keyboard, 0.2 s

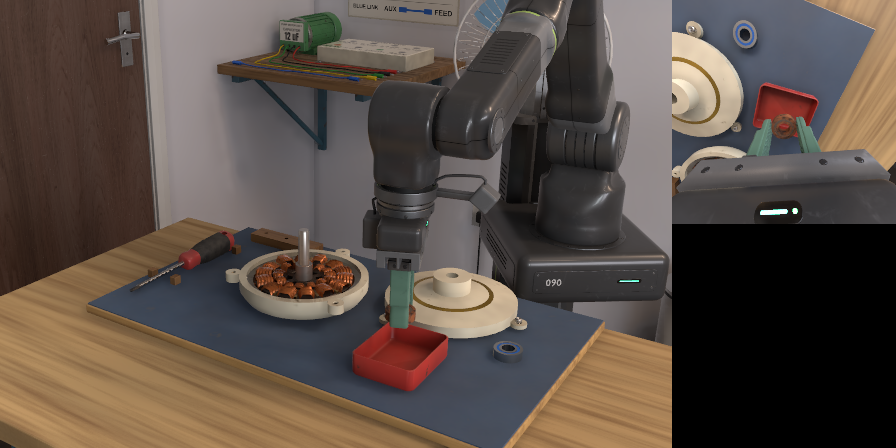R 79 441 880, 0 100 0, -19 0 -98, 34. Camera 529, 0 36 93, 100 -1 0

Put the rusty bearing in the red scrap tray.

> d2 f27 s2 x12
